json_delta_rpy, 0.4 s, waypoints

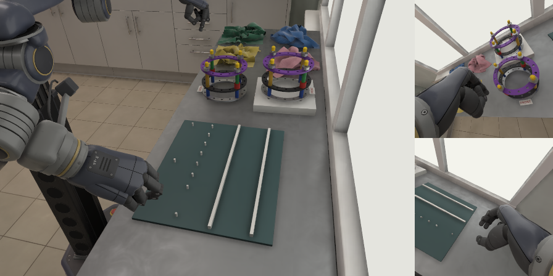R 377 -452 232, 3 34 -94, 100 -9 0, 24, tips 15 27 125, 24 66 125, 7 67 125, -10 40 66, -22 39 60. L 410 371 237, 5 -1 -100, -98 -18 -5, 0, tips 21 -44 80, 17 -48 124, 6 -44 74, -10 -40 66, -22 -39 60. Base. Camera 548 -823 641, -9 78 -62, 100 8 -4

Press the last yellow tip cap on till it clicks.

{"right": {"position": {"x": 0.6, "y": 0.4, "z": -0.2}, "rotation": {"roll": 0.0, "pitch": 0.1, "yaw": 0.0}, "thumb": {"thumb_x": 0.0, "thumb_y": -0.4, "thumb_z": -0.5}, "index": {"index_x": -0.1, "index_y": 0.7, "index_z": -0.2}, "middle": {"middle_x": -0.4, "middle_y": 0.5, "middle_z": -0.1}, "ring": {"ring_x": 0.0, "ring_y": 0.0, "ring_z": -0.1}, "little": {"little_x": 0.2, "little_y": -0.1, "little_z": 0.0}}, "left": {"position": {"x": -9.2, "y": 4.5, "z": 8.7}, "rotation": {"roll": 0.5, "pitch": 2.8, "yaw": -0.4}, "thumb": {"thumb_x": 0.7, "thumb_y": -0.1, "thumb_z": -0.5}, "index": {"index_x": 0.1, "index_y": -0.2, "index_z": 0.6}, "middle": {"middle_x": -0.2, "middle_y": 0.1, "middle_z": 0.6}, "ring": {"ring_x": 0.0, "ring_y": 0.0, "ring_z": 0.2}, "little": {"little_x": 0.1, "little_y": 0.0, "little_z": -0.1}}}
